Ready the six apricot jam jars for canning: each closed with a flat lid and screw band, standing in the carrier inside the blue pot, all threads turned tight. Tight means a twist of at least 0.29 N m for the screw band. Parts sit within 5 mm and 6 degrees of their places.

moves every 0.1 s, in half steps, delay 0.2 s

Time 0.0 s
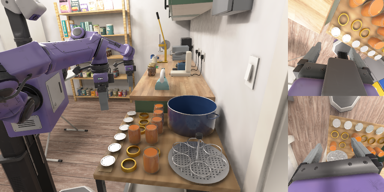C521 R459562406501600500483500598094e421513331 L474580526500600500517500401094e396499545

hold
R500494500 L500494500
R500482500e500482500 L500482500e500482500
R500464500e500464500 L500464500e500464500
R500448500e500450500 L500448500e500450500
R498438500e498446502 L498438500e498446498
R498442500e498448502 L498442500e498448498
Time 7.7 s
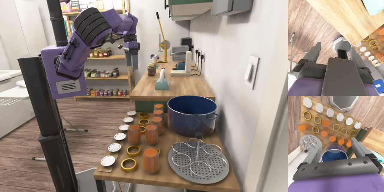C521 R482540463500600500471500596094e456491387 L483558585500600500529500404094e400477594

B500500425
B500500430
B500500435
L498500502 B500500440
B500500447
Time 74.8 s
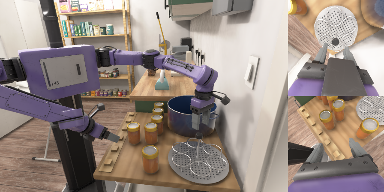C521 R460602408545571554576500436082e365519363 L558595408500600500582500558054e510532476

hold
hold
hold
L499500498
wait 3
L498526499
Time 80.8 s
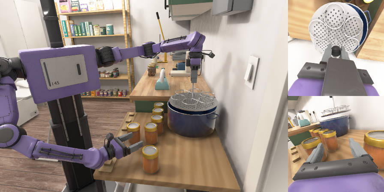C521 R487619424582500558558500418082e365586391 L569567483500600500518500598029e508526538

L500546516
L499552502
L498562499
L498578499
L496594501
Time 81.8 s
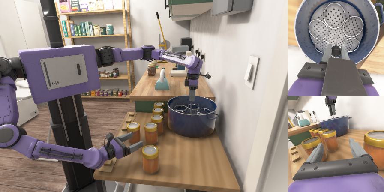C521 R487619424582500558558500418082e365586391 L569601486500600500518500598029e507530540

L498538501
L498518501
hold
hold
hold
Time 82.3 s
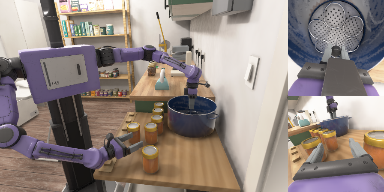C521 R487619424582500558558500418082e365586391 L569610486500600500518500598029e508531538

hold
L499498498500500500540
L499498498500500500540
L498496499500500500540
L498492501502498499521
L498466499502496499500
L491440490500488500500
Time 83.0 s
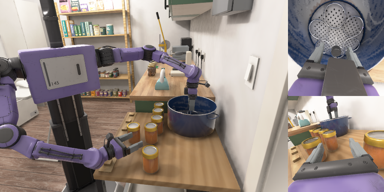C521 R487619424582500558558500418082e365586391 L569609486500600500517500599086e508531538

L466436455500456500500
L438452421500420500500
L419474395500396500500
L414490386500386500500
L412498385501384502500e523490453
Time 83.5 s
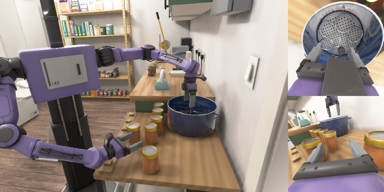C521 R487619424582500558558500418082e365586391 L558598471501600500467500594086e508529538

L410500385501382502500e526492441
L410502385499382502500
L410504385498382501500
L412508387498382501500
L412512387500382500500
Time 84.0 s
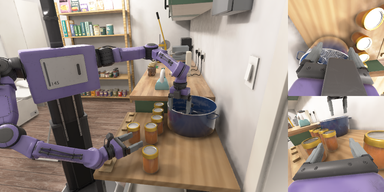C521 R487619424582500558558500418082e365586391 L540599448500600500407500538086e513526525

L412514386500382500500
L412518387498382501500e504478389
L412516387498382501500e496482389
L415518388498384501500e487484388
L421516397498392501500e479482388
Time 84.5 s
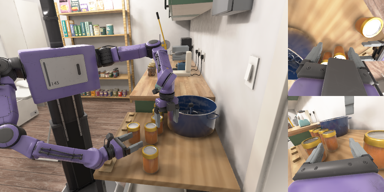C521 R487619424582500558558500418082e365586391 L518602419500600501420500440086e515521501

L428516407498402501500e473484397
L440516421498418501500e471490414
L450520437498434501500e474498430
L468526459498456501500e482508453
L484530479498476501500e491514473
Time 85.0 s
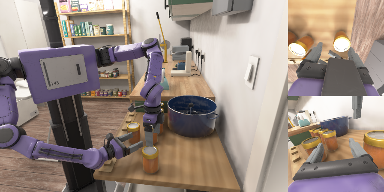C521 R487619424582500558558500418082e365586391 L504606401500600501472500404086e509518478

L496522493
hold
hold
hold
hold
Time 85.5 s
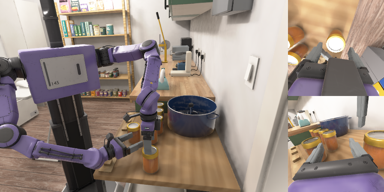C521 R487619424582500558558500418082e365586391 L502610398500600500483500402086e508520474

L502530499
L502558499
L500568500
L500554500e497532488
L500532500
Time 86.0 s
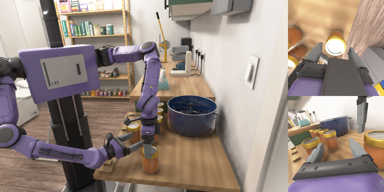C521 R487619424582500558558500418082e365586391 L502618398500600500482500402086e507524472

hold
hold
hold
hold
R500500500500500500510 L500500500500496500475
hold
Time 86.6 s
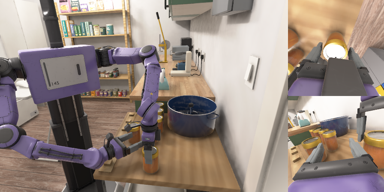C521 R487619424582500558558500418082e365586391 L502622398500600500482500402086e507526471

L500498500500494500500
L500494500
L500462500500500500500
L498422501500506500500e507462519
L497378503e508440529
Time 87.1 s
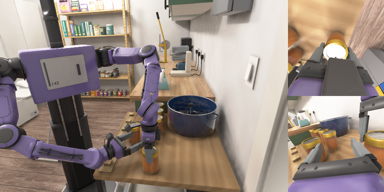C521 R487619424582500558558500418092e365586391 L502621398500600500485500401072e507525472

L492352508e505428536
L478350526e505422550
L457368550e507430564
L433416584e511446580
L418464606e511464582
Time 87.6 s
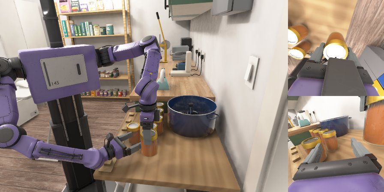C521 R487619424582500558558500418092e365586391 L500594401500600500483500401072e509510482

L423520601502500499500e512490561
L439556576e511512532
L466578542e509528502
L484580517e507532488
L497568503
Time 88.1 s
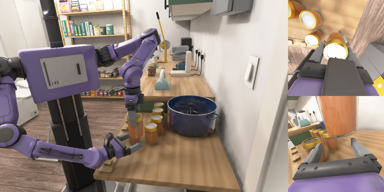C521 R487619425582500558558500418092e365586391 L484596421501600500483500401072e511508493

L498548501
L499524502
L499508502
hold
hold
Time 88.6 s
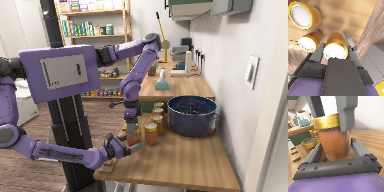C521 R487619424582500558558500418092e365586391 L484607422500600500483500401072e512512490

hold
hold
R498500501500500500469 L498498501500504500505
L498500501500514500500
L500500500500544500500
L500500500498578501500e507522511
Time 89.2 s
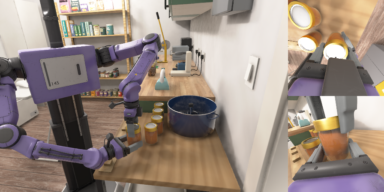C521 R487619424582500557557500418072e365586391 L483607422500600500480500402072e512513490

L500500500498604501500
L500500500498614501500
L500498500500616500500e506524509
L499498498500616500500
L499500498500618500500
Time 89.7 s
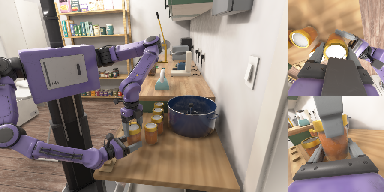C521 R487619424582501557557500418072e365586391 L483607422500600500413500451072e513517492

L500500500498618501500e504522509
L500498500498618501500
L500498500498616501500
L500498500498618501500e501518504
L499500498498618499500
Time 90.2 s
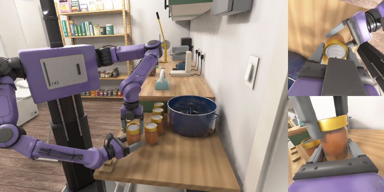C521 R487619424582501557557500418072e365586391 L483607422499600501409499541072e514521493

L498500499498618499500e501522504
L500498500498616499500
L499498502500622500500
L501498502500616500500e501518504
Re511490503 L498500501500584500500
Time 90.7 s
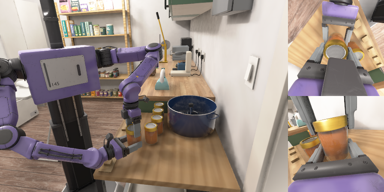C521 R487619424584501555555500416072e363587391 L483607422499600500467500595073e515525495

L498502501500542500500
L498500501
hold
hold
hold
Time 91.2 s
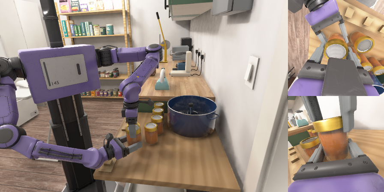C521 R487619424583500555555500417072e364587392 L483607422500600500501500600072e515526495

hold
R499494504
R500492506
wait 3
R499494504499494498520 L498500499500506500490
hold
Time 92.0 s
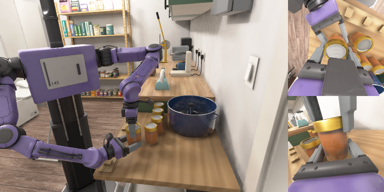C521 R487619424583500555555500417072e364587392 L483607422500600501501499600072e515526495

hold
L500488500
L500462500
L502430501e500474516
L512398507498496501500e500464533
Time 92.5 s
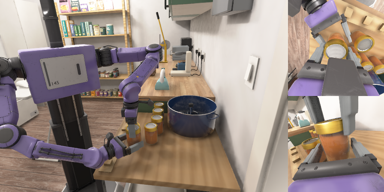C521 R487618425582500557557500418092e365586391 L483606422500600501504499600071e515525495

L530382519498490501500e499458550
L566400539500478500500e501472574
L600432559500468500500
L623458573500460500500
L630466578500458500500
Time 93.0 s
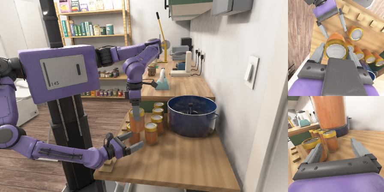C521 R487618424582500558558499418092e365586391 L493585427500600500493500600071e515519508

L630466578502458499500
L627466576502458499500
L627468576501458498500
L630472578499458498500
L630478578499460498500
